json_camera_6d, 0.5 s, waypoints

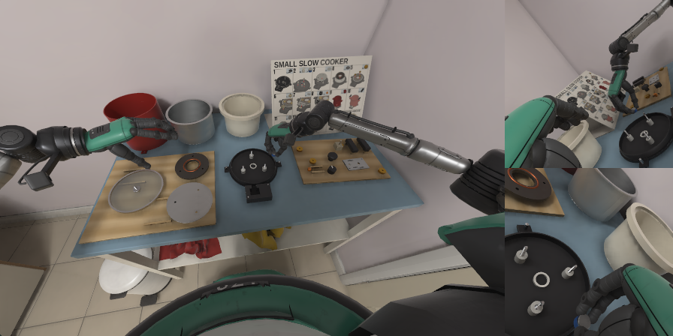R 82 -59 614, -1 62 79, -75 -52 41, 9, tips 15 35 124, 24 59 125, 6 59 125, -10 42 56, -22 42 51. L -245 -46 442, 51 28 81, -72 66 22, 96, tips 15 12 123, 21 -106 124, 4 -106 125, -13 -107 122, -28 -104 102. Base. Head -9 48. Camera 513, 1 -62 -79
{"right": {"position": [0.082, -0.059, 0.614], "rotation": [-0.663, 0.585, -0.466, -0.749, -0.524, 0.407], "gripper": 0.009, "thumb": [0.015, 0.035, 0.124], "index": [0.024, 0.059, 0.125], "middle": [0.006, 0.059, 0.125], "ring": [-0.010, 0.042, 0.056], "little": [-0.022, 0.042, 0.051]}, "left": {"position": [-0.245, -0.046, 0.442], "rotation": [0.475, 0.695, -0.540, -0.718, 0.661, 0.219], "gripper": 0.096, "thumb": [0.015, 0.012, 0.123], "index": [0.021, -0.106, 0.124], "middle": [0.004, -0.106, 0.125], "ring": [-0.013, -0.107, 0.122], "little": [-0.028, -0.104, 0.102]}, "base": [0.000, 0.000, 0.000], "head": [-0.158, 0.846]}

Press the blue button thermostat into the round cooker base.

{"right": {"position": [0.005, -0.028, 0.618], "rotation": [-0.663, 0.585, -0.467, -0.749, -0.524, 0.406], "gripper": 0.000, "thumb": [0.016, 0.049, 0.119], "index": [0.022, 0.051, 0.122], "middle": [0.006, 0.051, 0.122], "ring": [-0.011, 0.042, 0.056], "little": [-0.022, 0.042, 0.051]}, "left": {"position": [-0.245, -0.046, 0.441], "rotation": [0.475, 0.695, -0.539, -0.718, 0.661, 0.219], "gripper": 0.096, "thumb": [0.015, 0.012, 0.123], "index": [0.021, -0.106, 0.124], "middle": [0.004, -0.106, 0.125], "ring": [-0.013, -0.107, 0.122], "little": [-0.028, -0.104, 0.102]}, "base": [0.000, 0.000, 0.000], "head": [-0.157, 0.846]}
